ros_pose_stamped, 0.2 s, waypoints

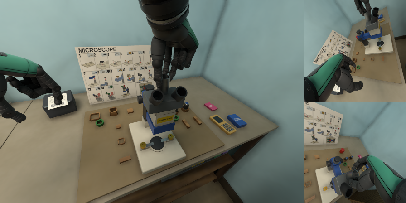R 430 -120 312, 2 0 -100, 71 -71 1, 30, tips 15 24 124, 24 69 125, 6 68 125, -10 43 56, -22 40 51. L 430 163 261, 0 1 -100, -66 75 0, 34, tips 15 -13 124, 15 -80 126, 6 -44 74, -10 -40 66, -21 -39 59. Base. Head -14 26. Camera 183 -22 439, 76 -22 -61, -24 -97 5
right_pose: {position: {x: 0.4301, y: -0.1202, z: 0.3116}, orientation: {x: 0.924, y: 0.383, z: 0.009, w: 0.001}}
right_gripper: {position: 0.0297}
right_thumb: {thumb_x: 0.0150, thumb_y: 0.0243, thumb_z: 0.1241}
right_index: {index_x: 0.0241, index_y: 0.0695, index_z: 0.1252}
right_middle: {middle_x: 0.0065, middle_y: 0.0685, middle_z: 0.1245}
right_ring: {ring_x: -0.0100, ring_y: 0.0427, ring_z: 0.0557}
right_little: {little_x: -0.0223, little_y: 0.0404, little_z: 0.0511}
left_pose: {position: {x: 0.4300, y: 0.1631, z: 0.2612}, orientation: {x: -0.355, y: 0.935, z: 0.003, w: 0.003}}
left_gripper: {position: 0.0342}
left_thumb: {thumb_x: 0.0153, thumb_y: -0.0129, thumb_z: 0.1241}
left_index: {index_x: 0.0148, index_y: -0.0805, index_z: 0.1256}
left_middle: {middle_x: 0.0061, middle_y: -0.0437, middle_z: 0.0741}
left_ring: {ring_x: -0.0101, ring_y: -0.0401, ring_z: 0.0661}
left_little: {little_x: -0.0211, little_y: -0.0391, little_z: 0.0593}
base: {forward: 0.0000, left: 0.0000, turn_left: 0.000}
head: {pan: -0.250, tilt: 0.452}

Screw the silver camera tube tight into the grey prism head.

right_pose: {position: {x: 0.4289, y: -0.1217, z: 0.3122}, orientation: {x: 0.808, y: 0.588, z: 0.010, w: 0.005}}
right_gripper: {position: 0.0299}
right_thumb: {thumb_x: 0.0153, thumb_y: 0.0240, thumb_z: 0.1241}
right_middle: {middle_x: 0.0065, middle_y: 0.0684, middle_z: 0.1244}
right_ring: {ring_x: -0.0101, ring_y: 0.0429, ring_z: 0.0556}
right_little: {little_x: -0.0217, little_y: 0.0408, little_z: 0.0519}
left_pose: {position: {x: 0.4299, y: 0.1625, z: 0.2618}, orientation: {x: -0.355, y: 0.935, z: 0.004, w: 0.003}}
left_gripper: {position: 0.0343}
left_thumb: {thumb_x: 0.0154, thumb_y: -0.0128, thumb_z: 0.1241}
left_index: {index_x: 0.0148, index_y: -0.0806, index_z: 0.1256}
left_middle: {middle_x: 0.0061, middle_y: -0.0437, middle_z: 0.0737}
left_ring: {ring_x: -0.0102, ring_y: -0.0401, ring_z: 0.0662}
left_little: {little_x: -0.0208, little_y: -0.0393, little_z: 0.0589}
head: {pan: -0.249, tilt: 0.453}
